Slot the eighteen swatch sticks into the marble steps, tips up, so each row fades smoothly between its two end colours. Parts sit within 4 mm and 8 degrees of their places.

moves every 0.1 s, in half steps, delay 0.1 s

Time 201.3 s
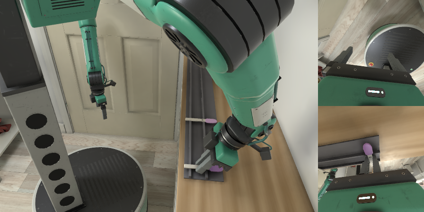C538 R527640359455589505489500401011e513520312 L424725520500600500548500413110e410593569

R511464576498500474500
R515468598498500474500
R518472610498500474500
R521478614497500473500
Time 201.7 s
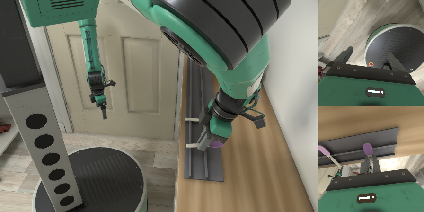C538 R530634375472596503490500401011e513519312 L424725520501600500548500413110e410593569

R521480614498500472500
R518482615499500473500
R518484615499500473500
R518486615497502473500
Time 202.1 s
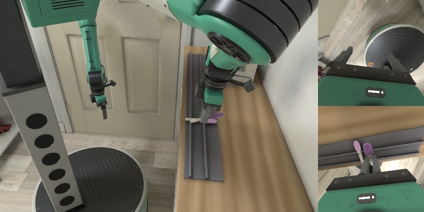C538 R535630399491600501490500401011e525523321 L425725520500600500548500413110e410593569

R519486616497502473500e580528595
R519488616497500473500e578528605
R521488614498500472500e571528612
R519488613499500473500e562528618
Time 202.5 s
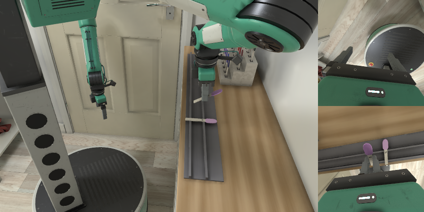C538 R540628423511599498490499401011e542529340 L425725520500600500548500413110e410593569

R519488613498500474500
R519490613497500473500
R521490614498500472500
R521490614498500472500e526524630
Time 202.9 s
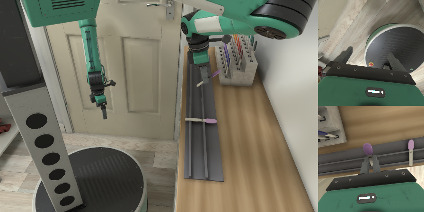C538 R545626447530595496489499401011e553535366 L424725520500600500548500413110e410593569

R521490614497500473500e518520632
R522490612497500473500e508518632
R523490611498500472500e500514626
R525488612498500472500e491512625
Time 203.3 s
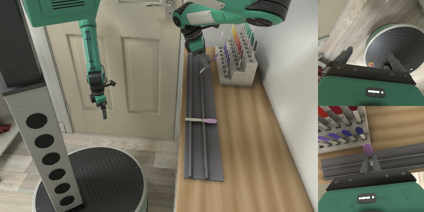C538 R550625472548587494489499401011e557540394 L424725520501600500548499413110e410593569

R525488612499500473500e484510618
R527488611498500474500e476510615
R528490610497498473500e469508615
R531490609498498472500e462508610
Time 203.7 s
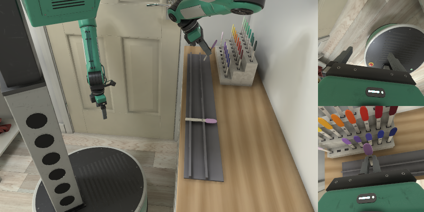C538 R556623496564576492488499401011e554542419 L424725520501600500548499413110e410593569

R537490608498500472500e456508606
R548490589498500472500e457508587
R561494559497498473500e466508559
R567502527498498474500e477508537
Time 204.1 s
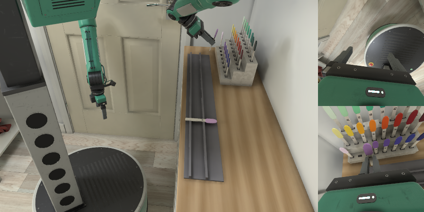C538 R563621515577563490488499401011e545544441 L424725520501600500548499413110e410593569

R559512502499498477500
R545516492500500483500
R525516493499500487500
R511512495
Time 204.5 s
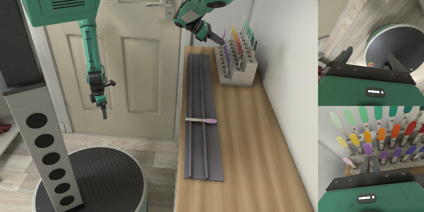C538 R576623519586549490488499401011e542546447 L424725520501600500548499413110e410593569

R502508497499500497500
R501506496
hold
hold
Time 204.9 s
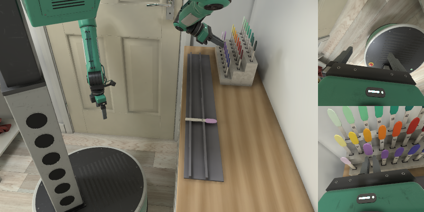C538 R577625519588547489489499401011e540548448 L424725520501600500548499413110e410593569

hold
hold
hold
R500496493
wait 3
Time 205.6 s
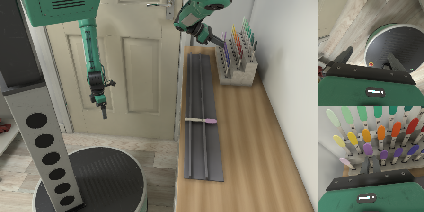C538 R577625518588547489488499401011e541548447 L424725520501600500548499413110e410593569

hold
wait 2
R499504497
R499510497
R498512499
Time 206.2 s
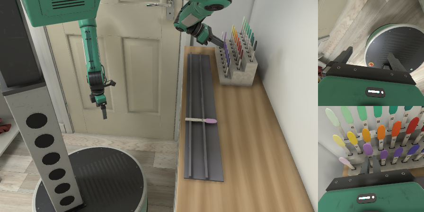C538 R577626518588547489488499401011e540548447 L424725520501600500548499413110e410593569

R499512497
R499518497
R499524497
R498522496e489512509
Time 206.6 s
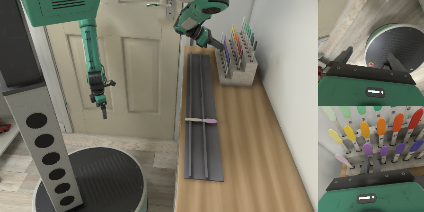C538 R577630518588547489488499401011e539551448 L424725520501600500548499413110e410593569

R499516497
R498508499
hold
hold
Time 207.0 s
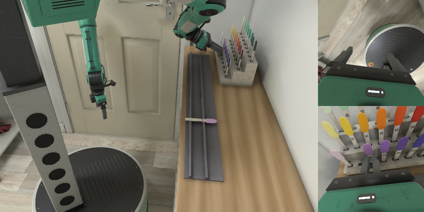C538 R577633518588547489488499401011e537553449 L424725520501600500548499413110e410593569

R499498497500500500516
hold
R499498497
hold
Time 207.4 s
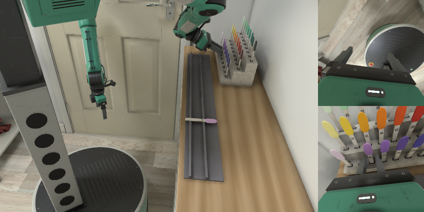C538 R577633518588547489488499401027e537553449 L424725520501600500548499413110e410593569

R490494498501500506500
R473486501503500517500
R450476502505500525500
R427470503504500529500e520474485
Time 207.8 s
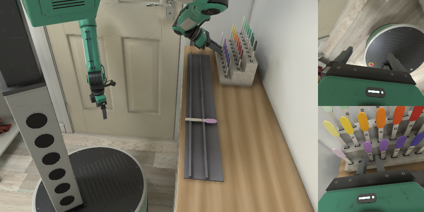C538 R573631519584554490489499401027e539552448 L424725520501600500548499413110e410593569

R422474480503500531500e528476471
R432484443503500534500e541482438
R451494410503500534500e549488408
R464498394503500534500e547490394
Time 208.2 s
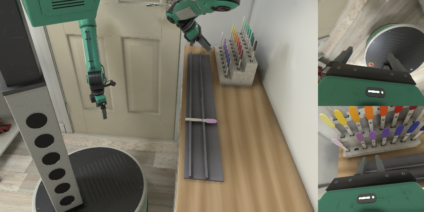C538 R558627512569572492489499401027e545547440 L424725520501600500548499413110e410593569

R469502391503500534500e541490388
R470502392503502534500e534490385
R473502391503502534500e526490382
R475502392503500534500e519488377
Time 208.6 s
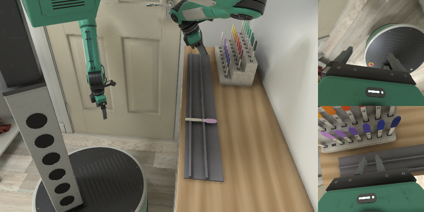C538 R552628490550586494489499401027e554544417 L424725520501600500548499413110e410593569

R476504391503500534500e511488376
R474504390503502534500e503486373
R476504391503502534500e495484375
R475504392503500534500e486482376
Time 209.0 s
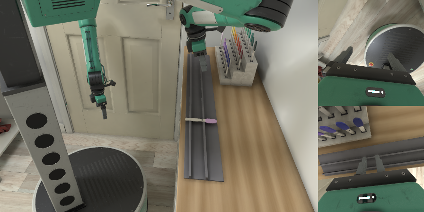C538 R547628471530595496489500401027e557542390 L424725520501600500548499413110e410593569

R476502394504500532500e478480380
R476502394504500532500e472478383
R476504394503500534500e465478388
R476506394503500534500e460476397
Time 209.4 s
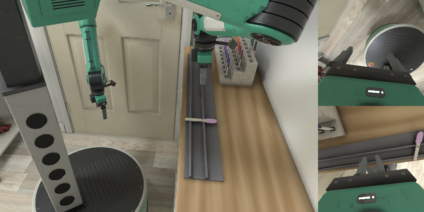C538 R542629448507600500489500401027e552537364 L424725520501600500548500413110e410593569

R476508394503500534500
R476508394502500533500
R476510401502500533500
R478512409503500534500
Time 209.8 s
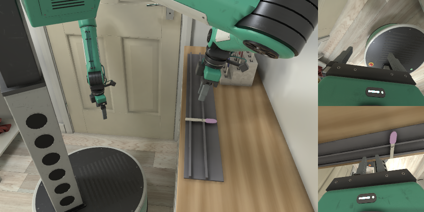C538 R537631423479598502489500401027e543533343 L424725520501600500548500413110e410593569

R482514424503500531500
R487512442503500527500
R490512462502500521500
R493512478501500516500
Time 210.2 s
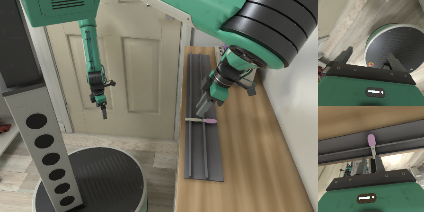C538 R533634408459591505488501401027e535531333 L424725520500600500548500413110e410593569

R494510491500500510500
hold
hold
hold
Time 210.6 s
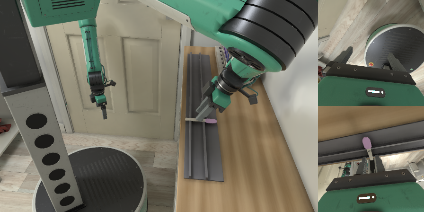C538 R533636406453588506488500401027e535532332 L425725520500600500548500413110e410593569

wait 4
R498498503
hold
hold
hold
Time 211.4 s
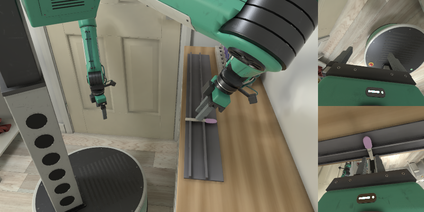C538 R533635407453588506488500401027e535532333 L424725520500600500548500413110e410593569

R497510501500498500500
R496522502
R498526503
R500522500
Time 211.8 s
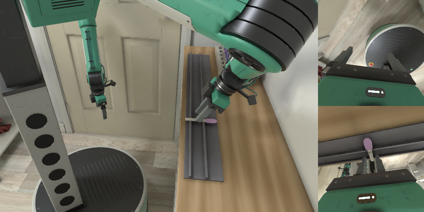C538 R532638407453588505489500401027e536533334 L424725520501600500548500413110e410593569

R498514499
R497508501
R497502501
hold
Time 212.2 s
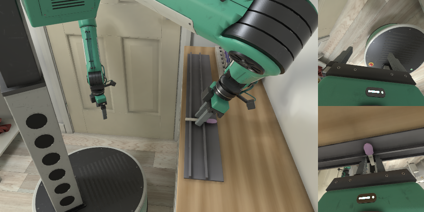C538 R533642407453588505489500401027e536535335 L424725520501600500548500413110e410593569

R498498499500500500481
hold
hold
hold
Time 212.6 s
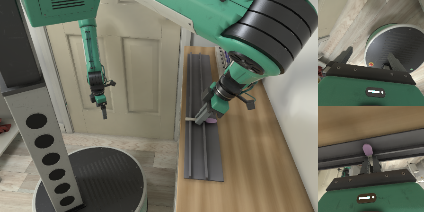C538 R533642407453588505489500401011e536535335 L424725520500600500548500413110e410593569

R498496503499500497500e505494503
R501482513498500489496e507488505
R506468531498500479500
R509462557498500472500
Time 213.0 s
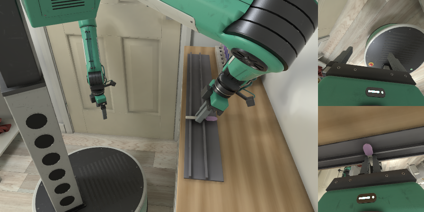C538 R533641408456590505489500401011e537534336 L424725520500600500548500413110e410593569

R513462582497500469500
R520466601496500468500
R521472610497500466500
R523478611497500466500e552510594
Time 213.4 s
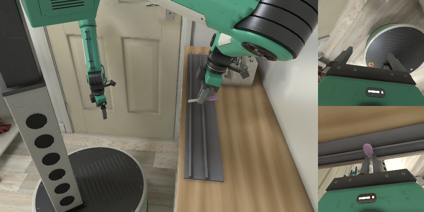C538 R536633424476597502489500401011e542533343 L424725520501600500548500413110e410593569

R521480610497500466500
R522482612497500466500
R522484612497500466500
R522484612497500466500
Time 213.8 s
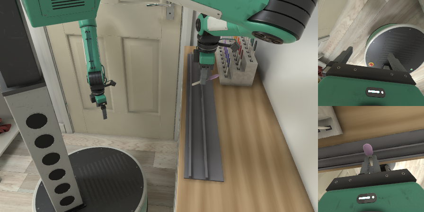C538 R542629450504600499490500401011e552536364 L424725520501600500548500413110e410593569

R523484611497500466500e521514627
R523486611497500466500e515508630
R523488611498500467500e506504631
R523488611498500467500
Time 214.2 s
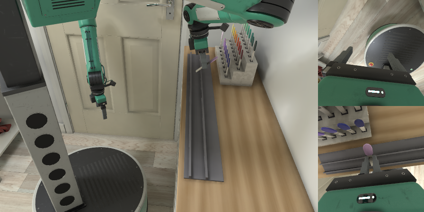C538 R547627471525597496489499401011e557539390 L424725520501600500548500413110e410593569

R524486609497500466500
R527486609497500466500
R528488607497500466500e472504622
R531488607497500466500e463502623
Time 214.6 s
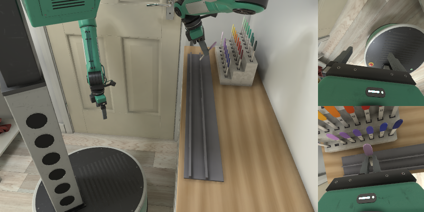C538 R553624495547588494489499401011e555541417 L424725520501600500548499413110e410593569

R532486608497500466500e455504617
R537488604497500466500e448508610
R545488597497498466500e443508604
R559492570497498466500e450508580
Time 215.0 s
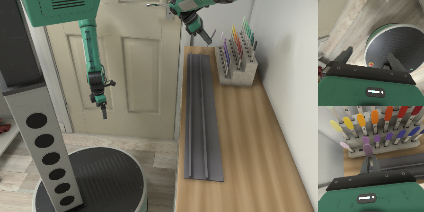C538 R561622521569571491488499401011e546542442 L424725520501600500548499413110e410593569

R569496538497498469500
R566506510498500472500
R554516496498500474500
R534520490498500479500
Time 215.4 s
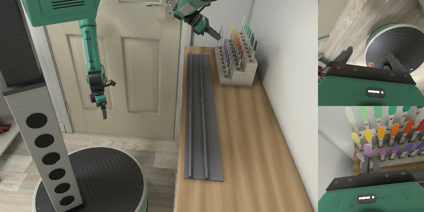C538 R574622529583554490488499401011e538544454 L424725520501600500548499413110e410593569

R517516493497498486500
R506508495
R502506494
R499504494
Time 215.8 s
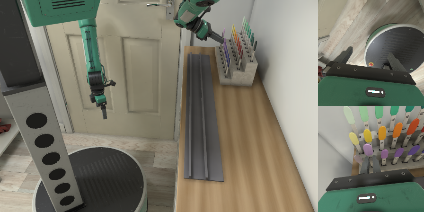C538 R578625528588547490489499401011e535548456 L424725520501600500548499413110e410593569

hold
R499498497
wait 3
R501498496
R500498493
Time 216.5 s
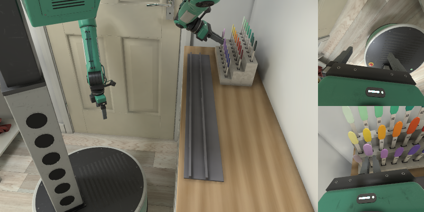C538 R578625528588547490489499401011e534548456 L424725520501600500548499413110e410593569

hold
hold
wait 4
R498500499
R500504500
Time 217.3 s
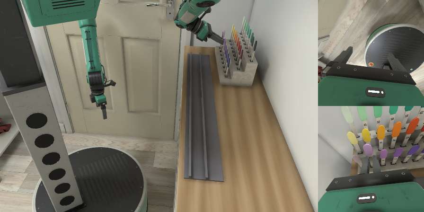C538 R578625527588547490489499401011e535548455 L424725520501600500548499413110e410593569

R499508497
R499512497
R499518497
R498524499
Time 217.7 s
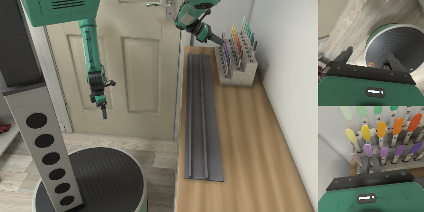C538 R578628528588547490489499401011e534550456 L424725520501600500548499413110e410593569

R499522497
R499516497
R499508497e492504509
hold
